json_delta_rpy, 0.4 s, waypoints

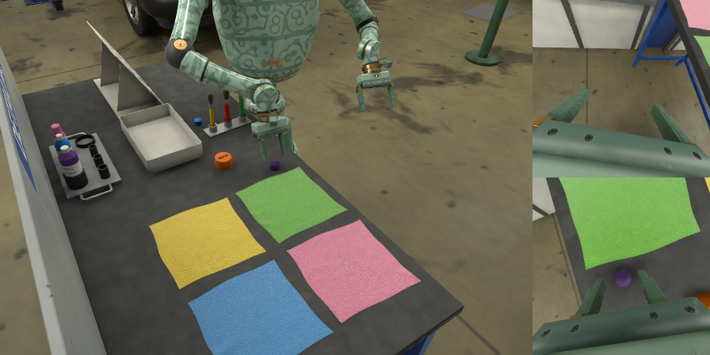R 501 -103 54, 37 8 -92, 19 -98 -1, 58. L 382 329 108, 64 0 -77, 0 -100 0, 110. Base. Camera 1547 -421 885, -73 20 -65, 26 96 0

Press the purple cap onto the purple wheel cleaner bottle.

{"right": {"position": {"x": 2.0, "y": 0.1, "z": -38.0}, "rotation": {"roll": -0.4, "pitch": -0.2, "yaw": 0.0}}, "left": {"position": {"x": -0.1, "y": -0.1, "z": 0.0}}}
